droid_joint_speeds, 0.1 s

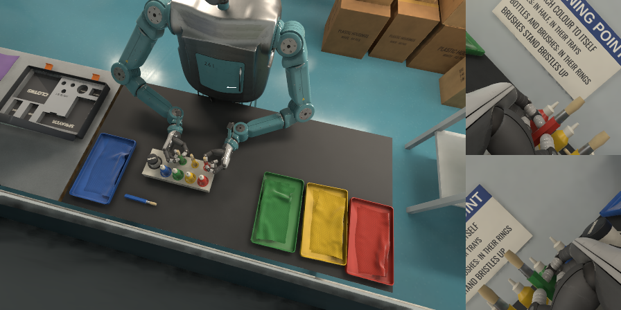R joints 39 39 -82 106 116 53 19, 503 -64 84, 56 83 -1, 83 -56 0, 4, tips 18 33 106, 19 60 107, 6 44 64. L joints 23 29 -61 103 113 39 8, 502 26 82, 53 -85 0, -85 -53 3, 4, tips 17 -33 106, 18 -59 108, 6 -45 64. Torso joints 283. Base. Camera 803 213 1003, -38 -8 -92, -25 97 2

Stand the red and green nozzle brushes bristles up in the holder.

[0.00, 0.00, 0.00, 0.00, 0.00, 0.00, 0.00, 1.00, 0.000, 0.000, 0.000, 0.000, 0.000, 0.000, 0.000, 0.000, 0.000, 0.00, 0.00, 0.00, 0.00, 0.00, 0.00, 0.00, 1.00, 0.000, 0.000, 0.000, 0.000, 0.000, 0.000, 0.000, 0.000, 0.000, 0.000, 0.000, 0.000, 0.00]
